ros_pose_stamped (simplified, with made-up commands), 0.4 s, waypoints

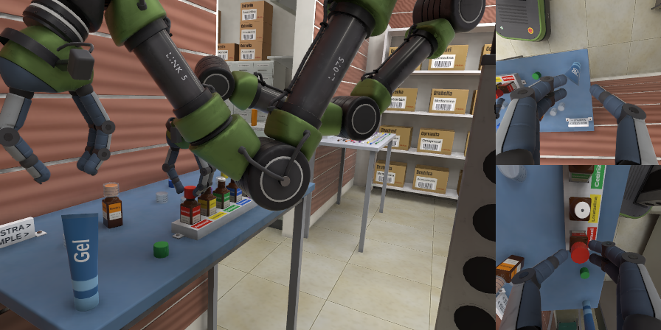R 394 344 887, -6 -2 -100, -94 -34 7, 31, tips 0 -24 146, 12 23 147, -12 23 147. L 265 628 998, 0 -7 -100, 1 100 -7, 34, tips 0 26 146, 12 -25 147, -12 -25 147. Base. Camera -155 765 1091, 66 -72 -22, -73 -68 4
right_pose: {position: {x: 0.3939, y: 0.3443, z: 0.8868}, orientation: {x: 0.819, y: -0.572, z: -0.020, w: 0.027}}
right_gripper: {position: 0.0305}
right_thumb: {thumb_x: 0.0000, thumb_y: -0.0244, thumb_z: 0.1455}
right_index: {index_x: 0.0115, index_y: 0.0230, index_z: 0.1465}
right_middle: {middle_x: -0.0115, middle_y: 0.0234, middle_z: 0.1467}
left_pose: {position: {x: 0.2651, y: 0.6284, z: 0.9983}, orientation: {x: 0.003, y: 0.999, z: -0.035, w: 0.001}}
left_gripper: {position: 0.0340}
left_thumb: {thumb_x: 0.0000, thumb_y: 0.0261, thumb_z: 0.1457}
left_index: {index_x: 0.0115, index_y: -0.0250, index_z: 0.1469}
left_middle: {middle_x: -0.0115, middle_y: -0.0249, middle_z: 0.1469}
base: {forward: 0.0000, left: 0.0000, turn_left: 0.000}

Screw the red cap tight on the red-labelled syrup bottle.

right_pose: {position: {x: 0.3942, y: 0.3457, z: 0.8869}, orientation: {x: 0.937, y: -0.349, z: -0.012, w: 0.026}}
right_gripper: {position: 0.0210}
right_thumb: {thumb_x: 0.0000, thumb_y: -0.0193, thumb_z: 0.1455}
right_index: {index_x: 0.0115, index_y: 0.0180, index_z: 0.1465}
right_middle: {middle_x: -0.0115, middle_y: 0.0192, middle_z: 0.1467}
left_pose: {position: {x: 0.2655, y: 0.6291, z: 0.9981}, orientation: {x: 0.003, y: 0.999, z: -0.035, w: 0.001}}
left_gripper: {position: 0.0341}
left_thumb: {thumb_x: 0.0000, thumb_y: 0.0260, thumb_z: 0.1458}
left_index: {index_x: 0.0115, index_y: -0.0249, index_z: 0.1470}
left_middle: {middle_x: -0.0115, middle_y: -0.0246, middle_z: 0.1468}
base: {forward: -0.0004, left: 0.0000, turn_left: 0.000}
